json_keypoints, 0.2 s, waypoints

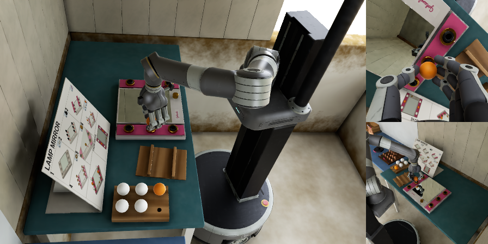R 479 -42 934, 0 0 -100, -31 95 0, 40, tips 0 -30 176, 30 25 177, 0 33 179, -30 26 177. Base. Camera 745 837 1923, -29 -62 -73, -94 31 11
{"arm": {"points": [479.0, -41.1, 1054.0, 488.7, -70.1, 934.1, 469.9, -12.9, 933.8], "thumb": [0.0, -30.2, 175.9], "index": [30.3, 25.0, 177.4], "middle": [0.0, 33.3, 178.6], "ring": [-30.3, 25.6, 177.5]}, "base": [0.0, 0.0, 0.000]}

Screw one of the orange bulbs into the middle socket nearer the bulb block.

{"arm": {"points": [479.2, -40.8, 1054.9, 486.7, -62.7, 935.0, 472.0, -19.9, 934.8], "thumb": [0.0, -26.4, 175.1], "index": [30.3, 24.5, 177.8], "middle": [0.0, 28.7, 178.0], "ring": [-30.3, 25.0, 177.9]}, "base": [0.1, 0.0, 0.000]}
